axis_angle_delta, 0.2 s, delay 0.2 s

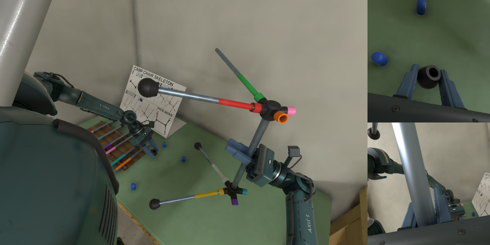R 480 -39 328, -36 90 27, 93 37 1, 18. L 441 300 34, 27 -55 -79, -90 -43 -1, 34. Base. Camera 121 -186 677, 57 55 -61, 74 -67 8

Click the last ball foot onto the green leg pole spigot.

right position: 0.0 0.0 0.1; rotation: 0.97 0.24 -0.03 0.2; gripper: 0.0
left position: 2.0 -1.3 7.7; rotation: -0.03 -1.00 -0.04 12.6; gripper: 0.0
base: 0.0 0.0 0.0
